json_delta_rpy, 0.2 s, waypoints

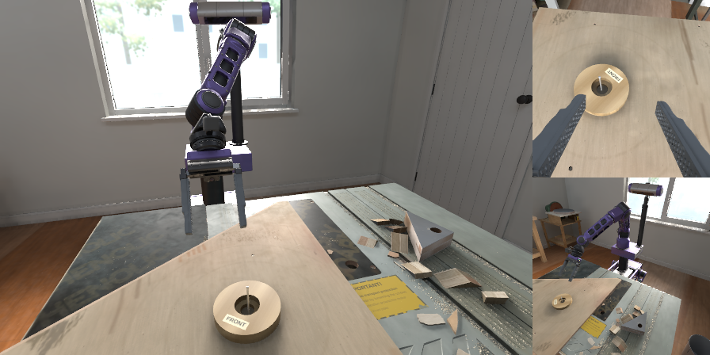R 728 -19 142, 70 -2 -71, -3 -100 0, 80. Camera 1138 -29 379, -91 22 -36, 24 97 -1

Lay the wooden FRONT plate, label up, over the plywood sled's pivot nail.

{"done": true}
